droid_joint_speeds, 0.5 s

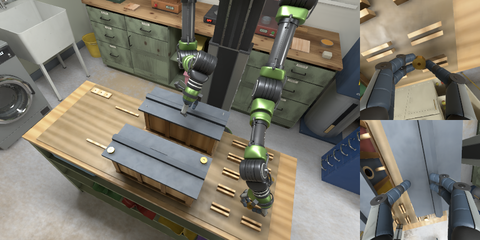R joints -33 10 119 -25 -102 -153, 461 -35 264, -10 -7 -99, -99 13 9, 38, tips 0 -28 146, 12 27 147, -12 27 147. L joints 6 33 51 -38 -66 -111, 683 349 85, 0 2 -100, 42 91 2, 18, tips 0 18 144, 12 -17 146, -12 -16 146. Torso joints 792. Base. Camera 1029 148 936, -58 -23 -78, -41 91 4

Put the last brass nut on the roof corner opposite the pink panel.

[-0.01, 0.00, -0.01, -0.01, 0.00, 0.01, 0.69, 0.000, 0.000, 0.000, 0.000, 0.000, 0.000, 0.000, 0.000, 0.000, 0.01, 0.00, 0.00, 0.01, 0.01, -0.01, 0.98, 0.000, 0.000, 0.000, 0.000, 0.000, 0.000, 0.000, 0.000, 0.000, 0.000, -0.022, 0.097, 0.000]
